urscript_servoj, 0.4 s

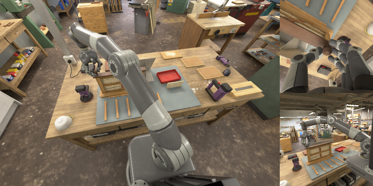R joints -23 52 18 45 -45 101 -112, 684 365 301, 0 0 -100, -44 90 0, 27, tips 0 -24 175, 30 16 176, 0 26 178, -30 17 176. Torso joints 866. Base. Head -11 53. Camera 12 143 847, 59 -11 -80, -19 -98 0
servoj([-0.4043, 0.9096, 0.3125, 0.7917, -0.7910, 1.7623, -1.9486])
rq_move(210)
set_thumb([0.000, -0.024, 0.175])
set_index([0.030, 0.016, 0.176])
set_middle([0.000, 0.026, 0.178])
set_ring([-0.030, 0.017, 0.176])
set_torso([0.866])
set_base([0.000, 0.000, 0.0000])
set_head([-0.1899, 0.9297])

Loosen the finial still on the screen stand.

servoj([-0.2561, 0.9941, 0.7621, 0.7719, -1.2131, 1.8632, -2.6785])
rq_move(236)
set_thumb([0.000, -0.014, 0.173])
set_index([0.030, 0.015, 0.176])
set_middle([0.000, 0.015, 0.175])
set_base([0.000, 0.000, -0.0002])
